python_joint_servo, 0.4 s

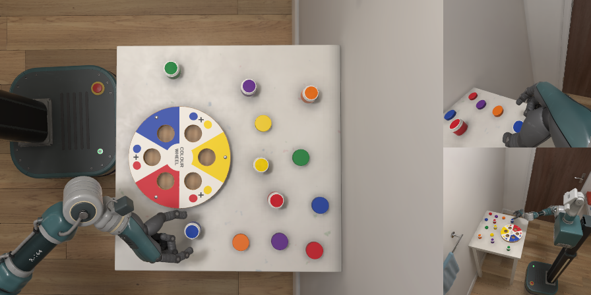R joints -4 51 -19 129 -11 -85 139, 481 -313 107, 74 10 -67, 13 -99 0, 38, tips 15 11 125, 15 83 125, 6 43 75, -10 40 66, -22 39 60. Torso joints 695. Camera 589 -172 1052, -2 3 -100, 100 -4 -3
arm.servo_j([-0.072, 0.887, -0.338, 2.250, -0.197, -1.486, 2.418])
arm.gripper.move(0.038)
arm.move_thumb(0.015, 0.011, 0.125)
arm.move_index(0.015, 0.083, 0.125)
arm.move_middle(0.006, 0.043, 0.075)
arm.move_ring(-0.010, 0.040, 0.066)
arm.move_little(-0.022, 0.039, 0.060)
torso.move(0.695)

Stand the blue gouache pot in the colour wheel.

arm.servo_j([-0.102, 0.844, -0.386, 2.101, -0.272, -1.352, 2.492])
arm.gripper.move(0.030)
arm.move_thumb(0.015, 0.017, 0.125)
arm.move_index(0.015, 0.076, 0.126)
arm.move_ring(-0.010, 0.041, 0.066)
arm.move_little(-0.021, 0.039, 0.060)
